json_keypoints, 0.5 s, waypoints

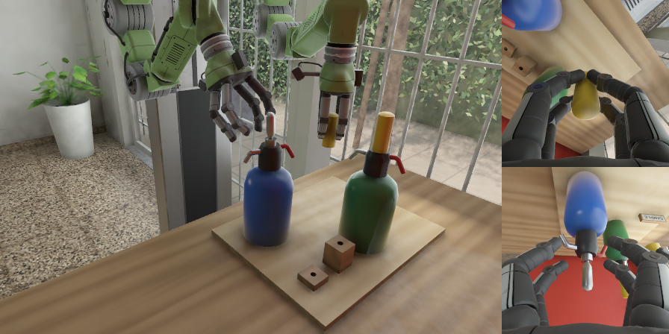R 447 -127 244, 54 15 -83, -25 97 1, 59, tips 18 -38 146, 18 36 147, -18 34 146, -18 -34 146. L 490 49 213, 0 0 -100, -73 68 0, 1, tips 19 9 145, 18 -8 145, -18 -9 146, -18 10 146. Base. Camera 983 -494 478, -74 51 -44, 56 83 2
{"right": {"points": [382.5, -145.0, 343.8, 456.8, -165.5, 243.8, 437.0, -89.5, 244.4], "thumb": [18.4, -38.1, 146.4], "index": [18.4, 36.5, 146.6], "middle": [-18.4, 34.1, 146.4], "ring": [-18.4, -34.0, 146.4]}, "left": {"points": [489.7, 48.9, 333.2, 482.4, 56.4, 213.2, 497.8, 42.1, 213.2], "thumb": [18.9, 8.8, 145.3], "index": [18.4, -8.3, 145.3], "middle": [-18.4, -8.8, 145.5], "ring": [-18.4, 9.6, 145.7]}, "base": [0.0, 0.0, 0.000]}

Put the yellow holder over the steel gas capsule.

{"right": {"points": [336.3, -137.7, 200.2, 436.7, -196.5, 122.5, 418.0, -53.9, 123.6], "thumb": [18.4, -71.9, 146.7], "index": [18.4, 70.6, 147.0], "middle": [-18.4, 70.3, 146.8], "ring": [-18.4, -70.3, 146.9]}, "left": {"points": [492.7, -45.7, 428.2, 482.7, -44.1, 308.2, 502.3, -47.9, 308.2], "thumb": [18.6, 4.8, 143.5], "index": [18.4, -2.2, 143.1], "middle": [-18.4, -1.3, 142.6], "ring": [-18.4, 1.4, 142.6]}, "base": [-0.1, 0.1, 0.000]}
